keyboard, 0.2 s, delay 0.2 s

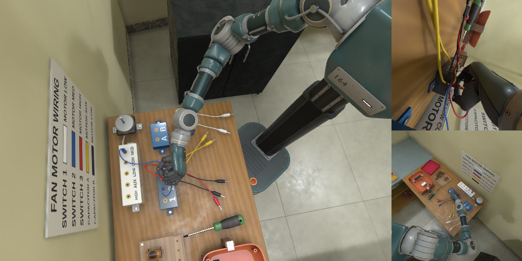R -72 812 105, -75 39 -53, 58 0 -81, 0, tips 15 35 107, 18 55 110, 7 45 63, -10 43 56, -22 42 51. Base. Camera 865, 5 94 33, 100 -6 0

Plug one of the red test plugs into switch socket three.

> r1
